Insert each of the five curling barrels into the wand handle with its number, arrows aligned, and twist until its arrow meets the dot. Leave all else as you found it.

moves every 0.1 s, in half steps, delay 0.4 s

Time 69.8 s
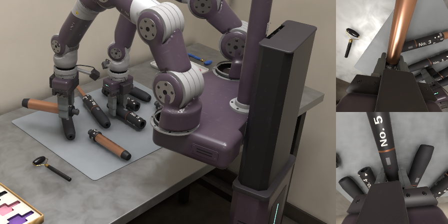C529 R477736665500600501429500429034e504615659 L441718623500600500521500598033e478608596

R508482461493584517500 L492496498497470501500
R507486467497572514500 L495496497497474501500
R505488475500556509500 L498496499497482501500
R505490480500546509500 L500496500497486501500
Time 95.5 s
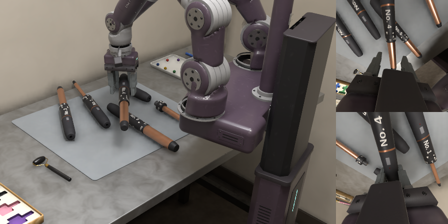C529 R480720682511599501402511486034e526618673 L485703636508600498596491472055e514594606

R487522520497476505500 L533500507503594502500
R496532507498490503500 L533500507504592500500
R502542501 L535500508505594498500
R503548499 L535500508504594497500
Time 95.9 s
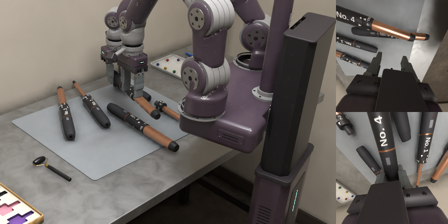C529 R472721693502600501418502443034e524622680 L491704638503600495555494417055e519593607

R501546498 L533500507504590497500
R504540497 L527502506504578497500
R504532497 L522500506504560497500
R504520497 L515498502503538499500
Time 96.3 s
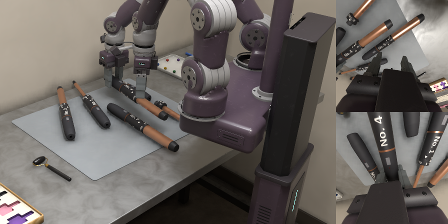C529 R470729696499600500425500434034e522628682 L498704640500600497489497401055e523592606

R501508498 L509498500501518498500
hold
L501500498500500500500
hold
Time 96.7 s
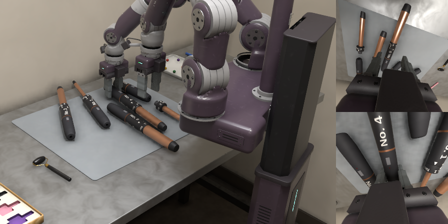C529 R470738696499600501425500434034e520634683 L504704641500600500436500423055e525591606

hold
R503502499502500501522
hold
hold
